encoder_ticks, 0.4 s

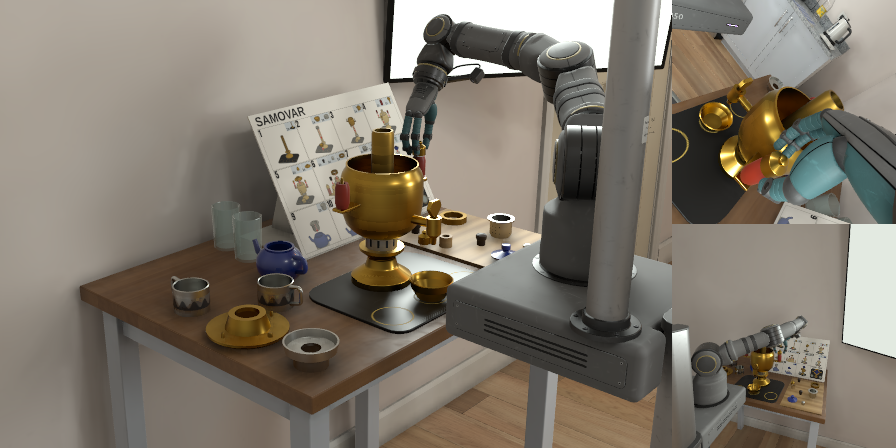R joints -122 -71 -104 53 -30 100 -103, 497 -159 237, 1 1 -100, -16 99 1, 34, tips 13 16 104, 20 63 105, 5 63 105. Torso joints 566. Base. Camera -581 1220 730, 64 -68 -35, -73 -68 -1
659,1240,868,2649,1705,3190,879,34,13,16,104,20,63,105,5,63,105,566,0,0,2048

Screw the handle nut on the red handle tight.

619,1232,862,2602,1687,3238,832,28,13,21,104,20,57,105,5,57,105,566,0,0,2048
